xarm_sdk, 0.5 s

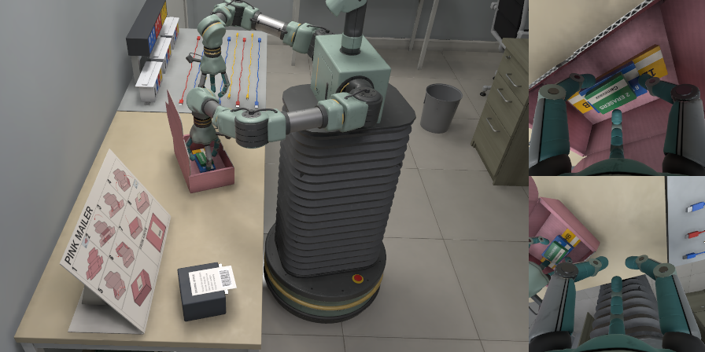R 461 -159 194, 0 0 -100, -87 -49 0, 30, tips 0 -23 147, 20 11 147, -20 11 147. L 521 41 48, 0 0 -100, -15 99 0, 70, tips 0 43 146, 37 -21 146, -38 -22 146. Base. Camera 620 1412 1105, -17 -75 -64, -98 20 3
right.set_servo_cartesian([460.6, -159.1, 194.3, -180.0, 0.1, -60.7])
right.set_gripper_position(178)
right.move_thumb(0.0, -22.9, 146.5)
right.move_index(19.6, 11.4, 146.6)
right.move_middle(-20.1, 11.4, 146.8)
left.set_servo_cartesian([521.2, 40.6, 47.7, -179.9, -0.2, -171.1])
left.set_gripper_position(421)
left.move_thumb(0.0, 43.2, 146.1)
left.move_index(37.0, -21.4, 146.3)
left.move_middle(-37.7, -21.8, 146.1)
base.move(0.0, 0.0, 0.0)

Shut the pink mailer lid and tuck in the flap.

right.set_servo_cartesian([460.7, -159.1, 194.2, -180.0, 0.0, -60.7])
right.set_gripper_position(180)
right.move_thumb(0.0, -23.4, 146.4)
right.move_index(19.8, 12.0, 146.0)
right.move_middle(-20.4, 11.7, 146.2)
left.set_servo_cartesian([521.8, 40.8, 91.3, -179.9, -0.2, -171.1])
left.set_gripper_position(423)
left.move_index(37.8, -21.5, 146.3)
left.move_middle(-37.3, -21.7, 146.0)
